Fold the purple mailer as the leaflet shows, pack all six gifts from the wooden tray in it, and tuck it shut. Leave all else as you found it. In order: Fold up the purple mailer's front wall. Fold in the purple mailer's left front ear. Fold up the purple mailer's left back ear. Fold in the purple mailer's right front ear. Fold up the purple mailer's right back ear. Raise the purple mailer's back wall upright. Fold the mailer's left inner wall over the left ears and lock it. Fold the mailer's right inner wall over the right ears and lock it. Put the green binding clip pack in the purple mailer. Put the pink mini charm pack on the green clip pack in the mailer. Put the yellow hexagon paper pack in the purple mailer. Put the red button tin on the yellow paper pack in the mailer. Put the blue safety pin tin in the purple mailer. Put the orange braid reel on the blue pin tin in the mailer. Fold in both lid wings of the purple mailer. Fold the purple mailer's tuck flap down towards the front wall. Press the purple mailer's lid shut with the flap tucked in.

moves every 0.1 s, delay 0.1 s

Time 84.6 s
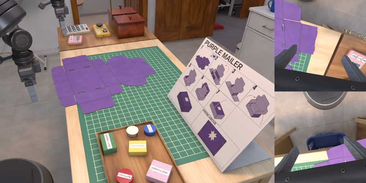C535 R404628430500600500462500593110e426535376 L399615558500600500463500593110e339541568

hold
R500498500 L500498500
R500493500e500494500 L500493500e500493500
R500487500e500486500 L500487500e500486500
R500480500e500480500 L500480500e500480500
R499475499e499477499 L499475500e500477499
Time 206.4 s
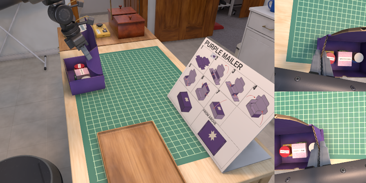C535 R451613472535592518546499411002e454521414 L431613525537592510525501403002e370528562

R492503503504514495500e485489530 L497503493501485493500e510500487
R489505501505512492500e482491535 L494506493502487490500e510496485
R486510498506508489500e477493543 L488510493503492488500e510494484
R482514495506503488500e471496550 L483515493504497487500e510501486
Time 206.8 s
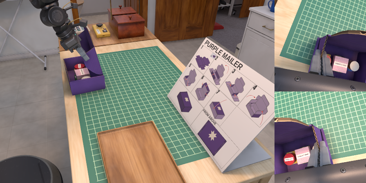C535 R448615473547587516529502404002e448517426 L429615522544587520543498410002e374527557

R480520493505500491500e471504548 L480521493502500490500e510512491
R480525492503499496500e478515540 L480526493500501494500
R483529493502499498500 L483530494499501497500
R487529495503499499500 L487530495499501498500
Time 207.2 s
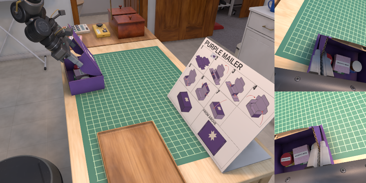C535 R441622471559577522529505405002e436518446 L422621519559577524542496410003e379529551

R492522497501499500500 L492523497498501500500
hold
R500505500500500503500
R500504500
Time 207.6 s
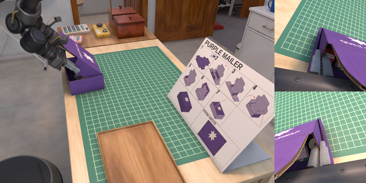C535 R438627470562575525531506405002e430526456 L419627518562575524542494409002e382536548

hold
hold
R501501501500500500500
hold
hold
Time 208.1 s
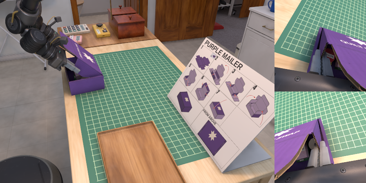C535 R438627470562574525531506405002e429526457 L419627518561575524542494409002e382536548

hold
hold
R501500501500500501513
hold
hold
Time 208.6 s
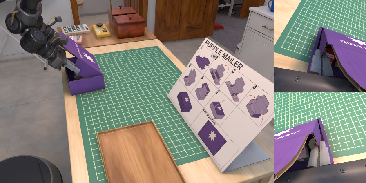C535 R438627470562575525531506405002e430526457 L419627518561575523542494409002e382536549

R501501500
hold
hold
R498498500
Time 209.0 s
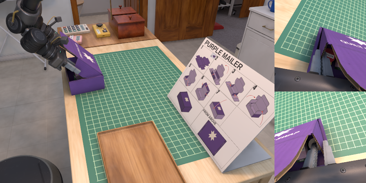C535 R438627470561575525531507405015e430526456 L419627518561575524542494409002e382536549

R489489496498499502500
R482480491497498502500e479472507
R484478487497498502500e478466504
R492481484497498504500e493469489
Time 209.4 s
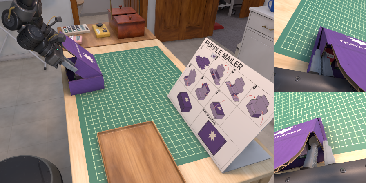C535 R434623468560576524532505405015e427521457 L419627518561576523542494409002e381536549

R502483480497499508500
R510482478498499513494 L500504500499500502500
R510475484500497518500e554467397
R507467493502495521496e545470382
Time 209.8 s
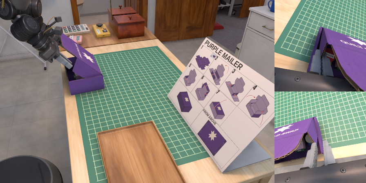C535 R434615460552583522533505406011e433508443 L419627518562575523541494409002e382536549

R503459500504494524500
R502455503505493525495
R502458506505493523500
R501466509504494520500
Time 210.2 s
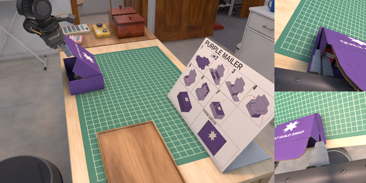C535 R435600459522593529537519409000e447500398 L419627518562575523541494409002e381536549

R496478520502496516500
R491489532501498511500e500500516
R486497544499499508500e499498539
R484501550498499506500e497500550
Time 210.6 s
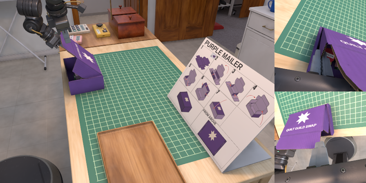C535 R434590466499595533536531412000e448501388 L419627518562575523542494409002e381536549

R484502548498499506500e496503549
R486502542498499505500
R488507532499499504500
R488514522499500504500 L500503500499500502513
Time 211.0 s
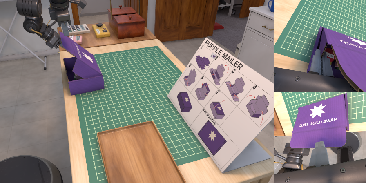C535 R427590484491595529535531412000e447501407 L419627518562575523541494409002e382536549

R488520512499500504500
R489521506 L499502499
R493516503500499501500 L490490496500500502500e503477487
L478475492501501502500e506448464
